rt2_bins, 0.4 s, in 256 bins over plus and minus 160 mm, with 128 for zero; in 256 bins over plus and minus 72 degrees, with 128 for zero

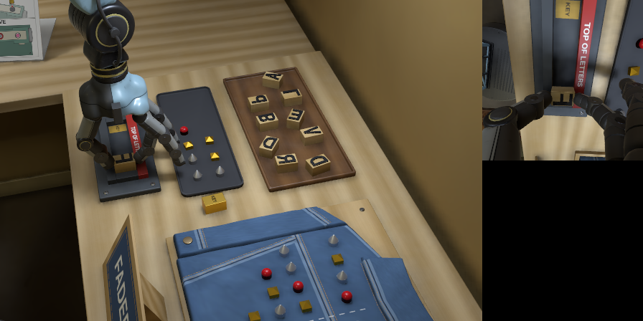R 433 230 25, -1 0 -100, 96 28 -1, 32, tips 0 -29 176, 30 96 176, 0 27 178, -30 96 176. Camera 709 -760 873, -5 76 -65, 100 4 -2

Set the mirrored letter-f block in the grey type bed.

0 128 127 126 128 128 128 225 128 128 128 128 128 128 128 128 128 128 128 128
